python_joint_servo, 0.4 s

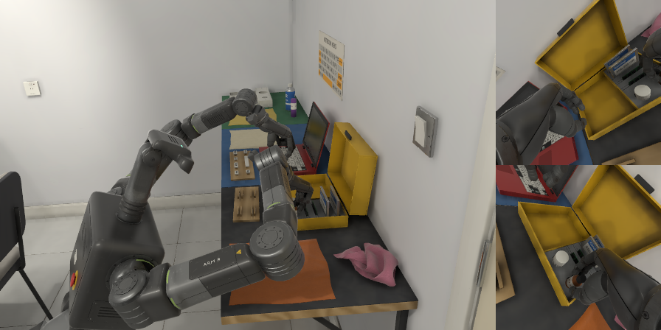R joints 136 22 -84 92 -99 80 -123, 623 -1 61, -3 5 -100, 96 28 -1, 21, tips 14 26 125, 24 61 126, 6 62 126, -10 43 56, -22 42 51. L joints 144 40 -85 79 92 -80 23, 676 199 144, 4 -1 -100, -95 32 -4, 14, tips 15 -33 124, 24 -61 125, 6 -62 125, -10 -40 66, -21 -39 60. Torso joints 38. Base. Camera 140 -999 713, 30 86 -41, 94 -35 -5
right.servo_j([2.381, 0.391, -1.464, 1.601, -1.723, 1.392, -2.150])
right.gripper.move(0.021)
right.move_thumb(0.014, 0.026, 0.125)
right.move_index(0.024, 0.061, 0.126)
right.move_middle(0.006, 0.062, 0.126)
right.move_ring(-0.010, 0.043, 0.056)
right.move_little(-0.022, 0.042, 0.051)
left.servo_j([2.512, 0.705, -1.486, 1.381, 1.606, -1.395, 0.397])
left.gripper.move(0.014)
left.move_thumb(0.015, -0.033, 0.124)
left.move_index(0.024, -0.061, 0.125)
left.move_middle(0.006, -0.062, 0.125)
left.move_ring(-0.010, -0.040, 0.066)
left.move_little(-0.021, -0.039, 0.060)
torso.move(0.038)
base.move(0.000, 0.000, 0.000)

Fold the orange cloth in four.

right.gripper.move(0.036)
right.move_thumb(0.015, 0.021, 0.125)
right.move_index(0.024, 0.072, 0.126)
right.move_middle(0.006, 0.071, 0.126)
right.move_ring(-0.010, 0.041, 0.060)
right.move_little(-0.022, 0.040, 0.055)
left.move_index(0.024, -0.062, 0.125)
